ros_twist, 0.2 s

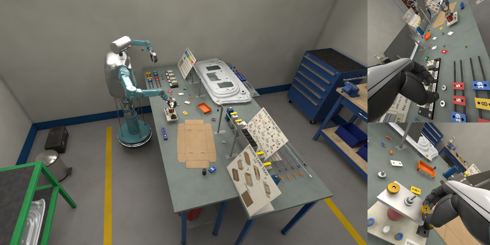R 462 -498 142, 0 0 -100, 99 -12 0, 15, tips 8 32 123, 24 61 125, 7 62 125. L 410 335 243, 0 -1 -100, -62 78 -1, 28, tips 15 -25 125, 24 -68 126, 6 -68 125. Base. Camera 167 -2107 1466, 18 70 -69, 97 -25 0

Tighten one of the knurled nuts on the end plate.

right_twist: {linear: {x: 0.002, y: -0.001, z: -0.004}, angular: {x: -0.01, y: -0.01, z: -0.66}}
right_gripper: {position: 0.000}
right_thumb: {thumb_x: 0.005, thumb_y: 0.000, thumb_z: 0.000}
right_index: {index_x: 0.000, index_y: 0.000, index_z: 0.000}
right_middle: {middle_x: 0.000, middle_y: 0.000, middle_z: 0.000}
left_twist: {linear: {x: 0.000, y: 0.000, z: 0.000}, angular: {x: 0.00, y: 0.00, z: 0.00}}
left_gripper: {position: 0.027}
left_thumb: {thumb_x: 0.000, thumb_y: 0.000, thumb_z: 0.000}
left_index: {index_x: 0.000, index_y: 0.000, index_z: 0.000}
left_middle: {middle_x: 0.000, middle_y: 0.000, middle_z: 0.000}
cmd_vel: {linear: {x: 0.000, y: 0.000}, angular: {z: 0.00}}
